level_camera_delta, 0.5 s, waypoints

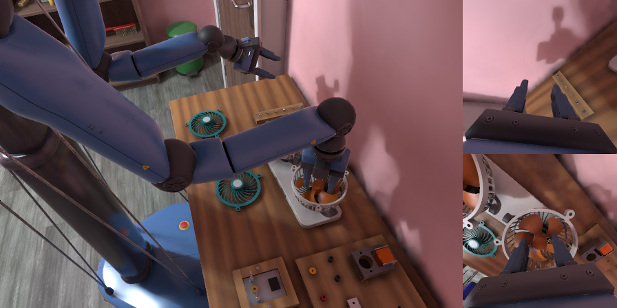R 162 649 436, 0 100 1, 92 0 -39, 47. L 81 584 834, 79 59 18, -32 64 -70, 47. Base. Camera 768, -6 76 64, 100 8 0

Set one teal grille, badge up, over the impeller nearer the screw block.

R494490507502499501512 L500500500 B500500500
